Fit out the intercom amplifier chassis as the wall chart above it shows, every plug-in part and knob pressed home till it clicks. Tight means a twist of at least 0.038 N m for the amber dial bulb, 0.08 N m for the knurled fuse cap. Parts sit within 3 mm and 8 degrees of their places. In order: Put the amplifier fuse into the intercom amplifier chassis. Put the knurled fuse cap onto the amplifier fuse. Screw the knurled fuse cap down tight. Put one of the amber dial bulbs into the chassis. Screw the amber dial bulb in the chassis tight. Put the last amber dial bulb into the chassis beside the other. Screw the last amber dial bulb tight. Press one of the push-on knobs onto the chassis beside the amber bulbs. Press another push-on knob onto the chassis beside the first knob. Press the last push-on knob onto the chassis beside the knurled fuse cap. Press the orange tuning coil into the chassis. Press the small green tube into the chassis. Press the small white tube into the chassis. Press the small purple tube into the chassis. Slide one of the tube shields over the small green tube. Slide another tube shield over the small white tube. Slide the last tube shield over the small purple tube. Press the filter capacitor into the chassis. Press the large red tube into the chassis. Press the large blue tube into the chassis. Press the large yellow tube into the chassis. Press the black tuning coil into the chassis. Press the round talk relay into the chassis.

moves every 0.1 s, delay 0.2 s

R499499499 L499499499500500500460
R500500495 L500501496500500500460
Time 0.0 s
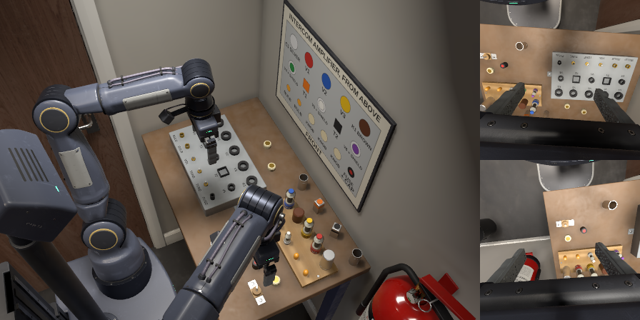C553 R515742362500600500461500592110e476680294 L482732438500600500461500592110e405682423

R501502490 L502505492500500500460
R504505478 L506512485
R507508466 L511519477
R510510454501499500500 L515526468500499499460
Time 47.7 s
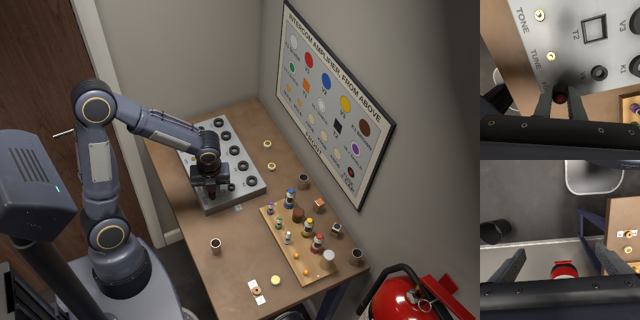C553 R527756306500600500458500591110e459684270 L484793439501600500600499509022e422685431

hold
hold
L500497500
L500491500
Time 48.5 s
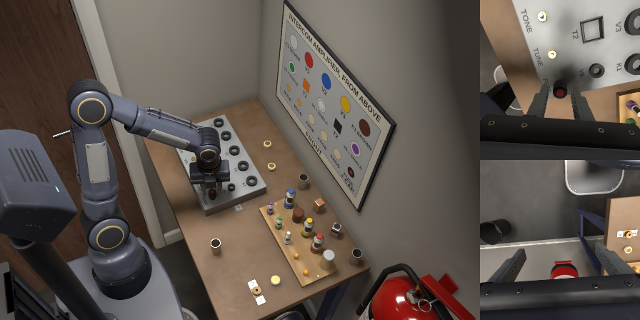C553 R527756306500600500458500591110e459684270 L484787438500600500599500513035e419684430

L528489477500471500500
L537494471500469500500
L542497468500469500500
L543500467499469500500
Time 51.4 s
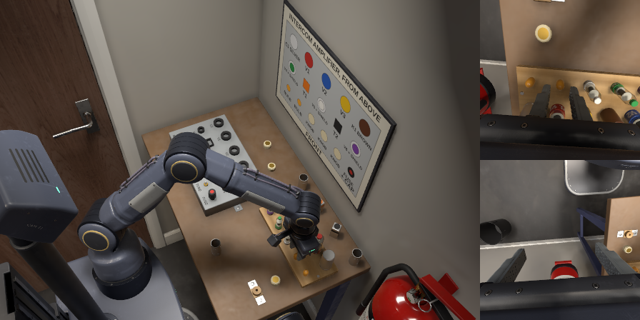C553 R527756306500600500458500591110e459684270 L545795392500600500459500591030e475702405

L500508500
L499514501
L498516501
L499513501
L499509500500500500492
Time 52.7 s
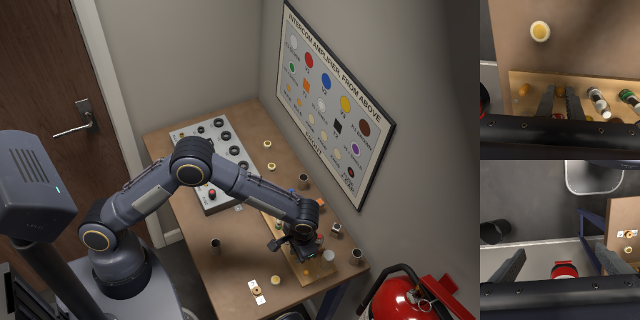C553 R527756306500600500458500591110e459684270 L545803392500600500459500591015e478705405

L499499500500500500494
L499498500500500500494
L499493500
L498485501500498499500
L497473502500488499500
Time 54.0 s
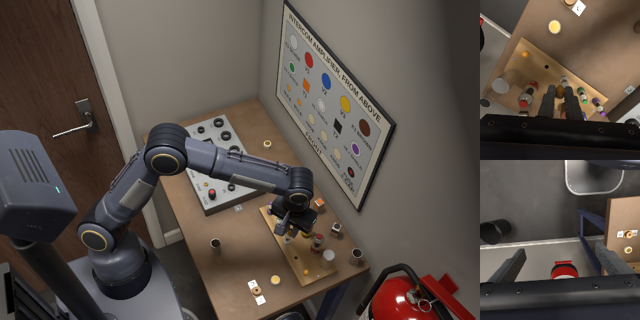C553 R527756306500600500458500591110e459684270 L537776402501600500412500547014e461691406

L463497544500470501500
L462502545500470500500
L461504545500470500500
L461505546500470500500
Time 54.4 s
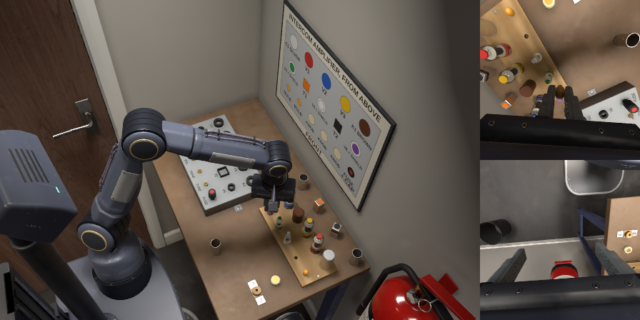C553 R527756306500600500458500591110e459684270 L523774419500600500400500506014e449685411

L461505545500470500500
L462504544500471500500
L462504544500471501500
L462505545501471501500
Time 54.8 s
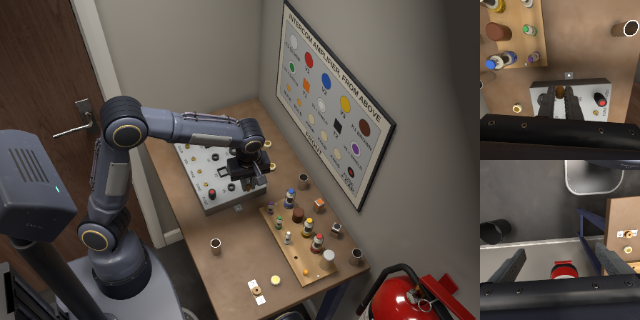C553 R527756306500600500458500591110e459684270 L507776438500600500407500462014e438683417

L461505546501470500500
L462505544500471500500
L462504544500470500500
L462505545500470500500
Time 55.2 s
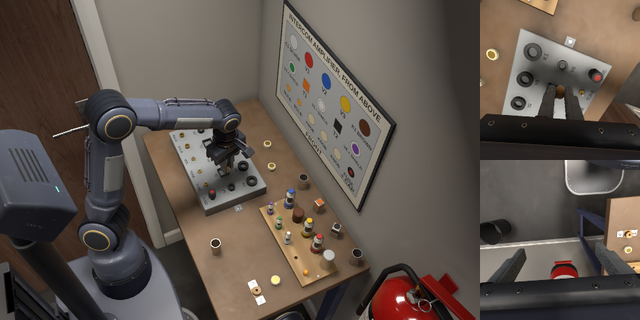C553 R527756306500600500458500591110e459684270 L491778457500600500431500427014e432683421

L463504544501471500500
L461505545501470500500
L462505543500471500500
L463505543500471500500
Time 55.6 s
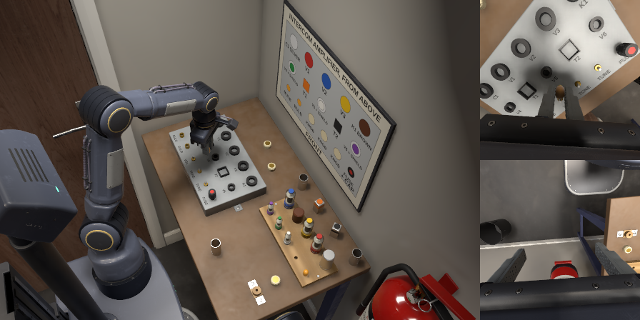C553 R527756306500600500458500591110e459684270 L476780476500600500469500405014e432684425

L465506541500471500500
L469507536500470500500
L475506528501472501500
L484506518501480501500
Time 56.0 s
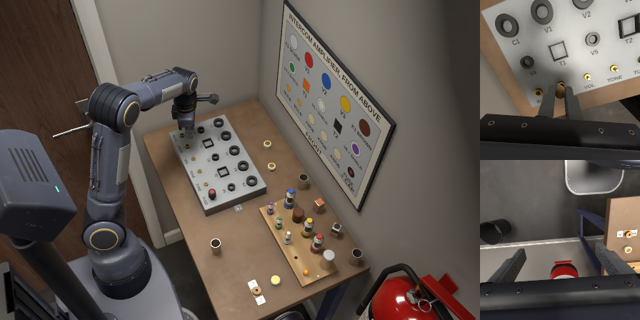C553 R527756307500600500458500591110e459684270 L461783494500600499512499401014e437688431

L491506509501489500500
L496504503
L498501500500498500500
hold
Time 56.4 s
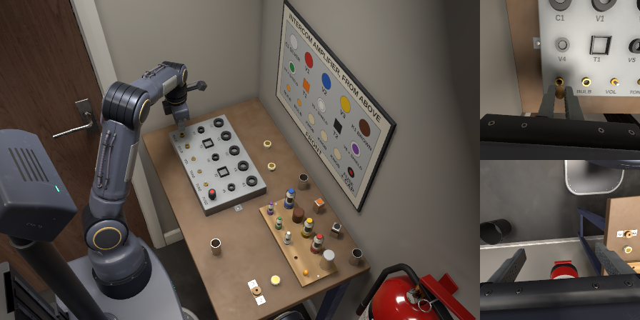C553 R527756307500600500458500591110e459684270 L455786501500600500537500407014e440690434

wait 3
L500499499
L500499498
hold
hold
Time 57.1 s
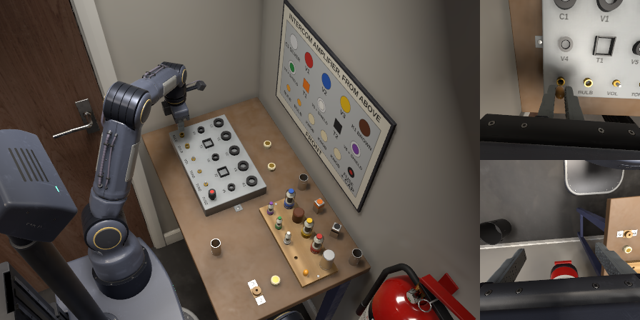C553 R527756307500600500458500591110e459684270 L455786501499600500538500407014e440690434

hold
L500500500
L500502500
L500504500
L500504499
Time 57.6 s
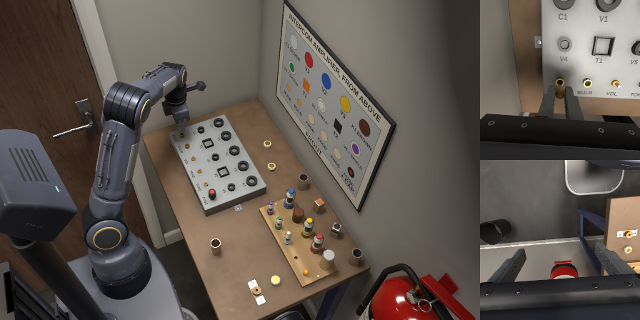C553 R527756307500600500458500591110e459684270 L455787501499600500538500407014e440690434

L499504499
L499504499
L499504500
L500504500
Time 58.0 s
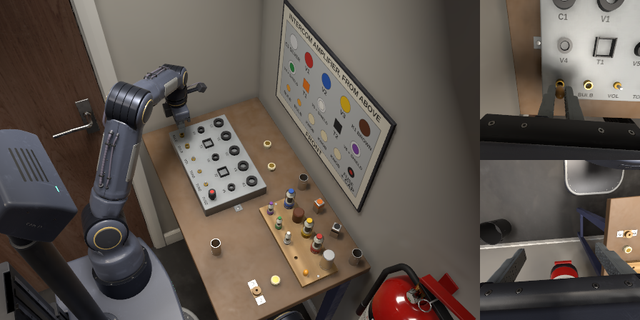C553 R527756307500600500458500591110e459684270 L455789501499600500537500407014e441691435

L499504499
L499504499
L499504499
L499504499
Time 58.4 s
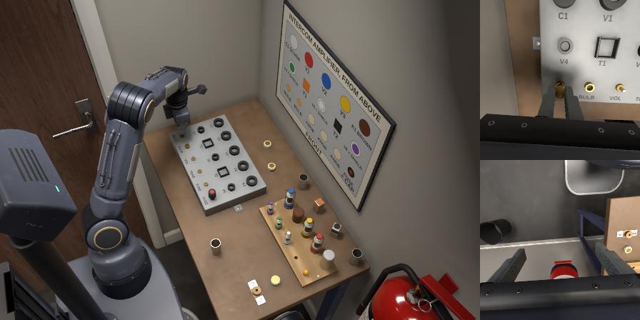C553 R527756307500600500458500591110e459684270 L455791501499600500537500407014e442692436

hold
L499499499
hold
hold
hold
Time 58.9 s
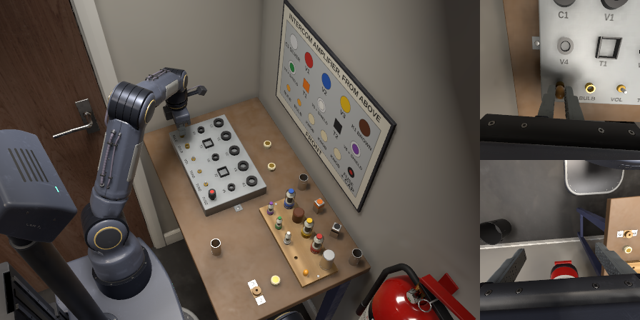C553 R527756307500600500458500591110e459684270 L455791501500600500537500407014e442692436

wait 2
L499499500500523500500
L499499500500545500500
L499499500500556500500
L499499500500555500500
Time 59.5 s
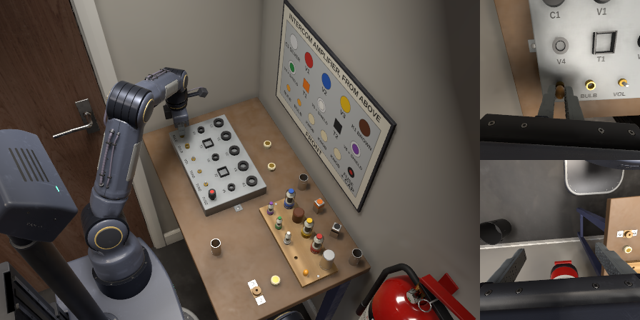C553 R527756306500600500458500591110e459684270 L455791501499600500507500400014e439691437

L499499500500555500500
L499499500500556500500
L499499500500556500500
L500499500500556500500
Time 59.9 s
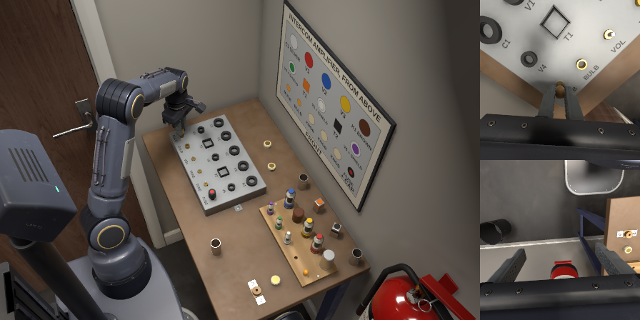C553 R527756306500600500458500591110e459684270 L455791501499600500434500425014e434691438

L500499500500556500500
L500499500500556499500
L500499500500555499500
L500499500500555500500
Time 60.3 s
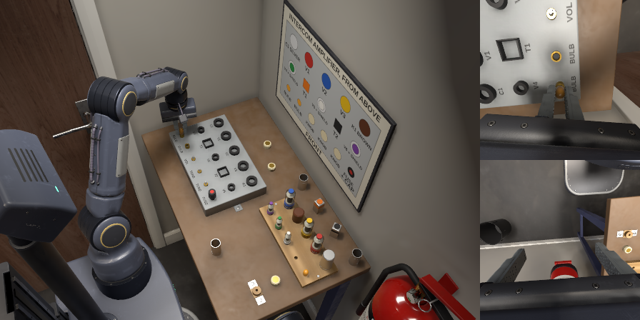C553 R527756306500600500458500591110e459684270 L455792501500600500400500497014e429691440

L500499500501555500500
L500499500501555500500
L500499500500555500500
L500499500500556500500
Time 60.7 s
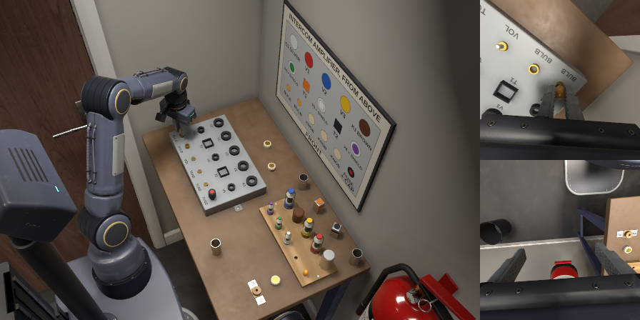C553 R527756307500600500458500591110e459684270 L455792501500600500428500570014e426691441

L500499500500556499500
L501499500500555499500
L501499500500556500500
L501499500501555500500
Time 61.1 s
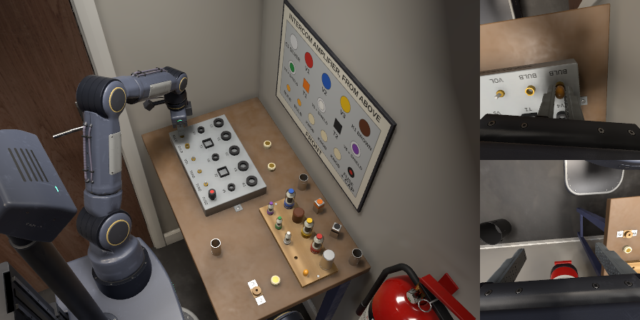C553 R527756307500600500458500591110e459684270 L455792501500600499501501600014e423692443

L501499500501556499500
L500499500500556499500
L500499499500556500500
L500499499501556500500
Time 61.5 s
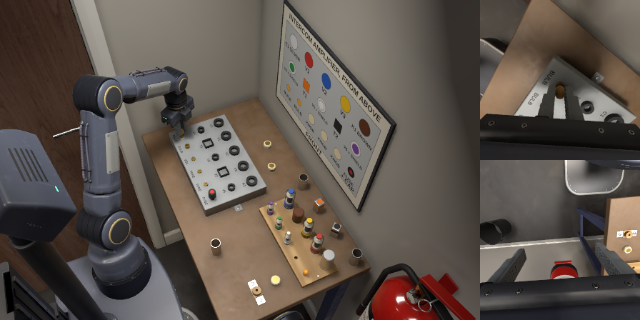C553 R527756307500600500458500591110e459684270 L455792501500600499572500569014e420692444

L500499499500555499500
L500499499500552500510
L500499499500534500509
hold
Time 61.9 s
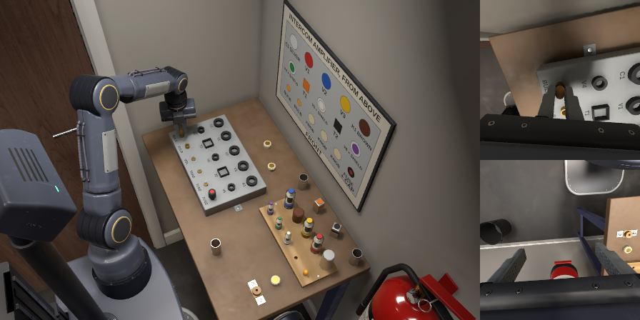C553 R527756307500600500458500591110e459684270 L455792501500600500600500497014e418693445

hold
L499499499500496500500
L499499499500478500500
L499499499500458500500
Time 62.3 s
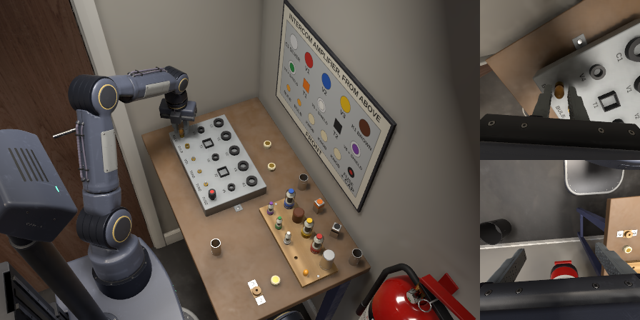C553 R527756307500600500458500591110e459684270 L455792501500600500599500488023e418693445

L499500499500449500500
L499500499500446500500
L499499499500446500500
L500499499500446500500
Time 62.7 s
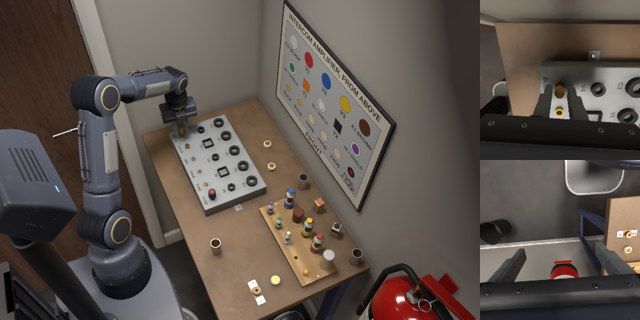C553 R527756307500600500458500591110e459684270 L455792501500600500585500552023e419693444

L499499500501446500500
L499499500500446500500
L499499499500446500500
L500499499500446500500
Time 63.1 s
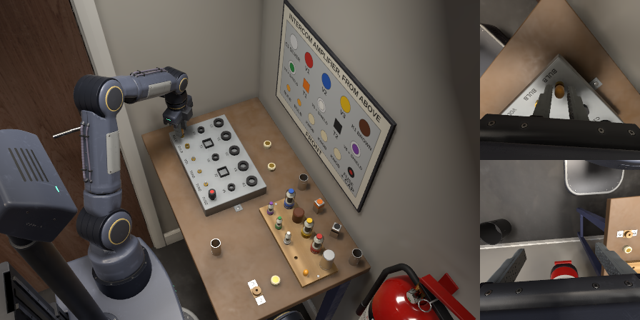C553 R527756307500600500458500591110e459684270 L455792501500600500524500597023e422692443

L500499499500446500500
L499499500500446500500
L499499499500445500500
L499499499500446500500
